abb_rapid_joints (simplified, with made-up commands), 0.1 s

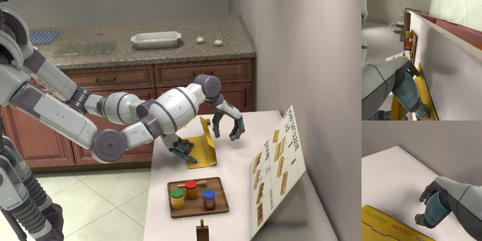R joints 54 18 -28 74 23 -84 29, 840 -182 933, -19 7 -98, 97 -13 -19, 41, tips 22 28 153, 30 89 155, 6 89 154. L joints 41 14 -53 92 35 -41 -63, 691 -179 873, 75 -13 -65, 15 99 -2, 72, tips 14 6 152, 18 -120 154, 8 -54 92. Torso joints 556. Camera 330 -1685 1815, 19 87 -45, 97 -25 -7
T_ROB_R: MoveAbsJ [54.4,17.7,-28.0,73.6,23.0,-84.1,29.1], v10, fine, tool0;
T_ROB_R: g_MoveTo 40.6;
T_ROB_R: Set_thumb [21.8,28.2,152.9];
T_ROB_R: Set_index [29.6,89.2,154.6];
T_ROB_R: Set_middle [5.8,89.2,154.1];
T_ROB_L: MoveAbsJ [41.2,14.0,-53.1,92.4,34.6,-41.1,-62.8], v10, fine, tool0;
T_ROB_L: g_MoveTo 72.3;
T_ROB_L: Set_thumb [13.6,5.6,151.9];
T_ROB_L: Set_index [18.2,-120.3,154.1];
T_ROB_L: Set_middle [8.0,-53.9,92.3];
Set_torso [556.0];

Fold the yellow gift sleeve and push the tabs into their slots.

T_ROB_R: MoveAbsJ [53.0,17.7,-28.3,72.9,20.2,-77.4,29.5], v300, fine, tool0;
T_ROB_R: g_MoveTo 41.5;
T_ROB_R: Set_thumb [21.0,26.9,152.9];
T_ROB_R: Set_index [29.5,88.5,154.2];
T_ROB_R: Set_middle [5.9,89.2,154.1];
T_ROB_L: MoveAbsJ [42.0,13.6,-53.7,90.6,35.1,-41.8,-63.3], v200, fine, tool0;
T_ROB_L: g_MoveTo 68.3;
T_ROB_L: Set_thumb [32.6,1.6,153.9];
T_ROB_L: Set_index [26.2,-119.4,155.8];
T_ROB_L: Set_middle [8.0,-53.9,92.5];
Set_torso [554.0];
